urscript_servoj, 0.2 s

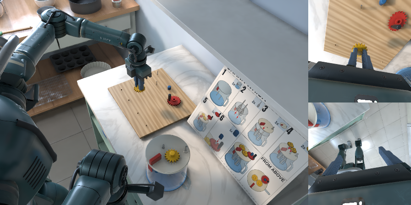R joints -19 133 43 133 -48 74 -119, 292 -197 1142, 0 0 -100, 0 -100 0, 110. L joints 93 67 -103 94 -90 79 -127, 463 390 953, 1 0 -100, 43 -90 0, 15. Torso joints 437. Base. Camera 315 -424 1746, 17 65 -74, 97 -25 0
servoj([-0.3268, 2.3297, 0.7544, 2.3195, -0.8453, 1.2957, -2.0829]) # right
rq_move(0) # right
servoj([1.6299, 1.1679, -1.8064, 1.6442, -1.5656, 1.3809, -2.2221]) # left
rq_move(220) # left
set_torso([0.437])
set_base([0.000, 0.000, 0.0000])

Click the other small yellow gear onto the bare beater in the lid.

servoj([1.6541, 1.0995, -1.7719, 1.7174, -1.5538, 1.4333, -2.0821]) # left
rq_move(255) # left
set_base([0.000, 0.000, 0.0001])
